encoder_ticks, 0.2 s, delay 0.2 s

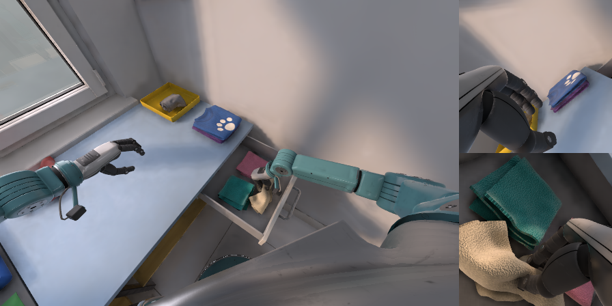R joints 24 47 -49 100 38 -57 3, 391 -267 623, -22 -25 -94, 75 58 -33, 6, tips 16 31 126, 22 51 126, 4 52 126. L joints 84 63 -101 113 41 -3 31, 514 148 874, 31 -40 -86, -53 69 -50, 39, tips 15 -20 124, 21 -74 125, 4 -74 126. Torso joints 249. Base. Head -20 54. Camera 160 -25 1293, 55 -20 -81, -34 -94 0
2317,2582,1495,3180,2477,1399,2079,6,16,31,126,22,51,126,4,52,126,2999,2768,897,3334,2519,2017,2400,39,15,-20,124,21,-74,125,4,-74,126,249,0,0,2048,1819,2668

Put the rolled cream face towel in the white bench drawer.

2355,2539,1477,3151,2484,1382,2043,0,17,48,121,20,40,122,4,47,124,2999,2769,897,3333,2519,2018,2400,40,15,-20,124,22,-74,126,4,-74,126,249,0,0,2013,1820,2668
